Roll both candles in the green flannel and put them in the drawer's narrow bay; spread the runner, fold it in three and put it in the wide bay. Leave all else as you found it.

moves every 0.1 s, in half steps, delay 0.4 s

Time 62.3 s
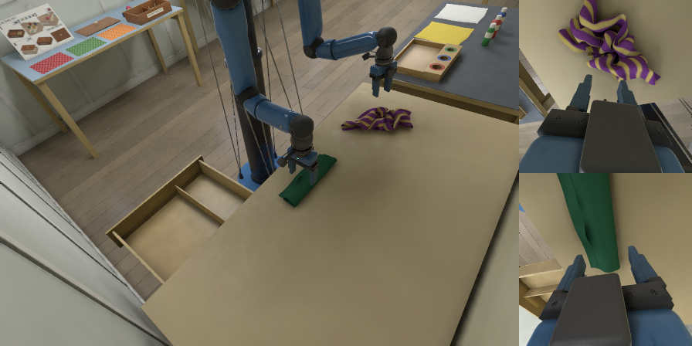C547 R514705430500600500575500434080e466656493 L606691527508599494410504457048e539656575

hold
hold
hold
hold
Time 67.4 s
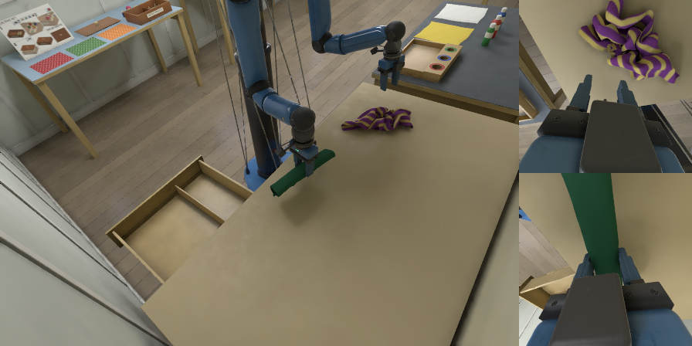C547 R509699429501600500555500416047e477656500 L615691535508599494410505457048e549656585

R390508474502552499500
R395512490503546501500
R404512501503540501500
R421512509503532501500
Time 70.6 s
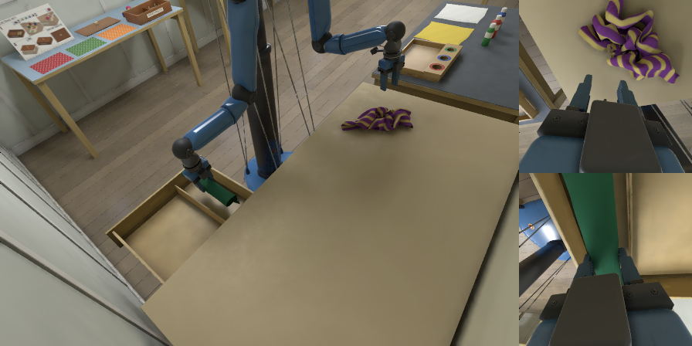C547 R416725442509599511437514424047e463655495 L615691535508599494410505457048e549656585

R513564514
R514552518498500501500
R514536516495500504500
R510522513495500504513
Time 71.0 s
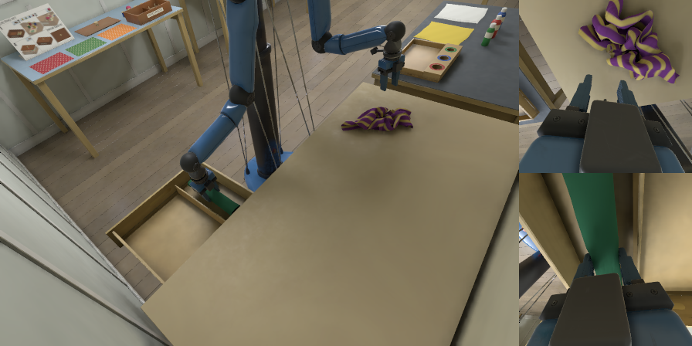C547 R417744443509599511437514424047e460654492 L615691535508599494410505457048e549656585

R505510507497500503500
hold
hold
R501502502
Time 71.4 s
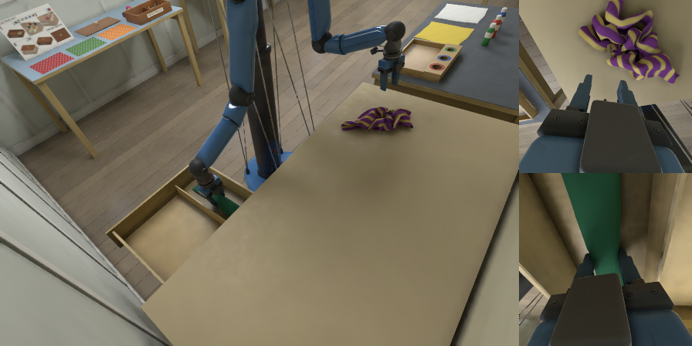C547 R420753447507599509436511424047e461654493 L615691535508599494410505457048e549656585

hold
hold
hold
hold
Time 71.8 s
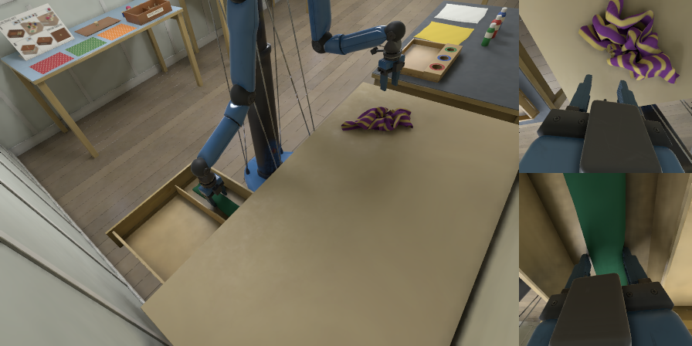C547 R420753447507599508436511424060e462654493 L615691535508599494410505457048e549656585

hold
R499476498
R496450495
R495428493
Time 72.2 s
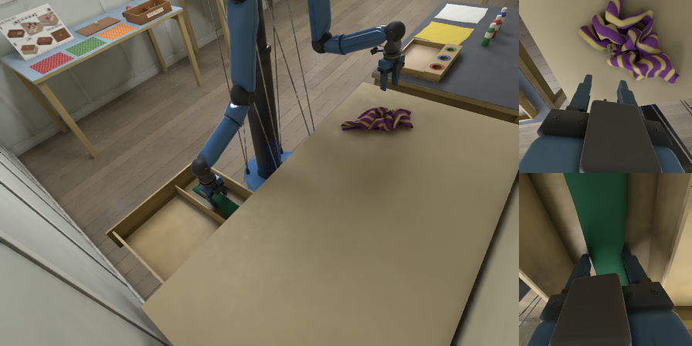C547 R420753447507599508436511424060e462654494 L615691535508599494410505457048e549656585

R495412493
R498400495498498501500
R504394489498496501497 L498500501500502500497
R533406475498488501500 L496502500501506502500
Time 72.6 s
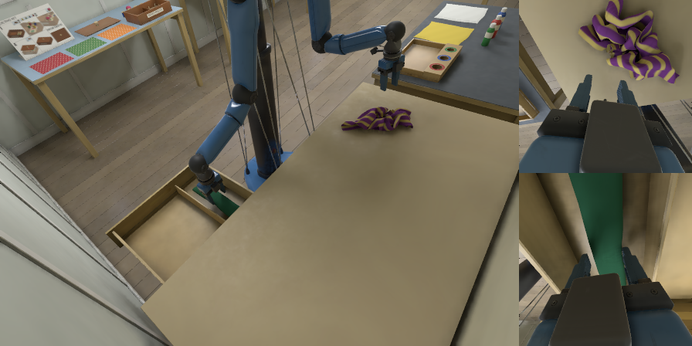C547 R420744446506599508436510424060e465655497 L615691535508599494410505457048e549656585

R565426458496478502500 L492504497503510501500
R589450448496470502497 L490504498503514501497
R601466442496466500494 L490504498503518503494
R607472440496466500500 L490504498503518503500
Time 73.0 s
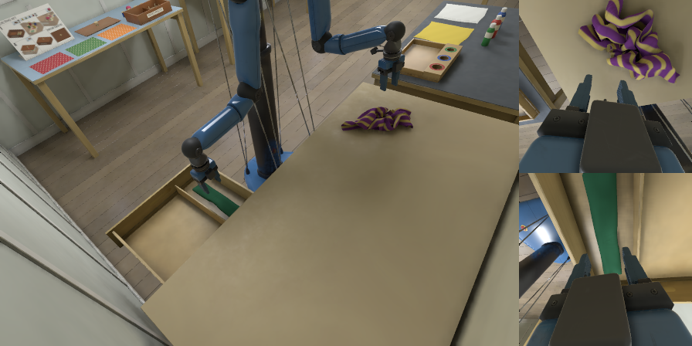C547 R422722443505600507439508421057e469656501 L614691535508600494409504459045e549656585

R609474439496464500496 L488506497503518501497
R610474443496462500500 L486506498503518501500
R612474451496460500496 L486506498503518503496
R616478462496458500500 L486506498503520503500
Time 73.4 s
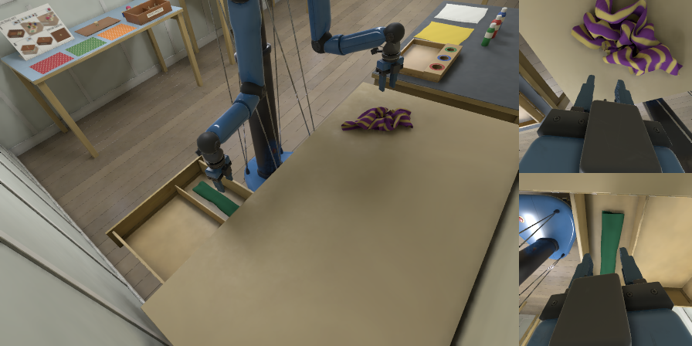C547 R443713431502600504460505409051e472656502 L612692534506600495404504471039e549656585

R622480475496454500494 L486508498503522503496
R623482492497450499500 L484508498502524504500
R623486507499448498494 L482508499501524502495
R623490522499446498500 L481508497503524501500
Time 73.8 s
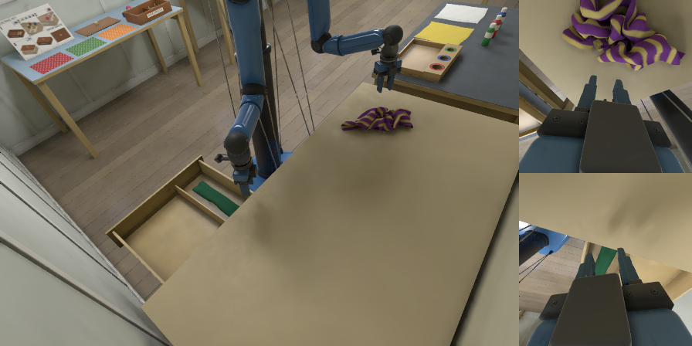C547 R464708421500600502485502401043e472656500 L609694533504600497402503483032e548656585

R622494534499446498494 L483508496503526501496
R619496542499446498500 L483508496501526502500
R616496545501446497494 L483508496501524502496
R612498551501446497500 L483508496500524500500
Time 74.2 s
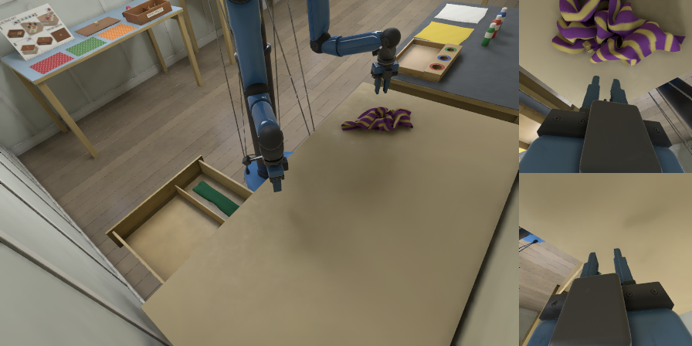C547 R494705421499600500527501404031e476656498 L605696533502600499400502503023e547656586

R609498559501446497496 L484510498500524500496
R600500569501450497500 L484510498501522502500
R592500580500452500496 L486510498501520502500
R581502589500456500500 L488510497500518500500
